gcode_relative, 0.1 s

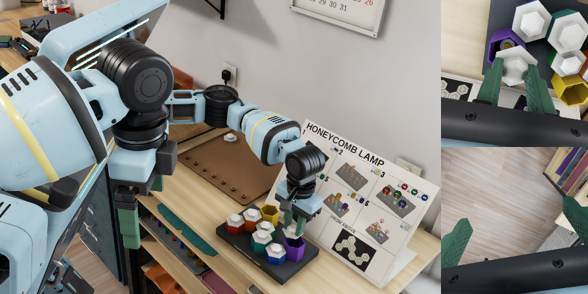R 350 -255 500, 0 0 -100, 0 100 0, 110. L 604 159 119, 0 0 -100, -79 61 0, 27. Base. Camera 509 -712 927, -10 83 -55, 99 15 4

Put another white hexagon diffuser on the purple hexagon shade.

T2 G91 G1 X1.9 Y-1.8 Z-1.2 A0.0 B0.0 C0.0 S21.1
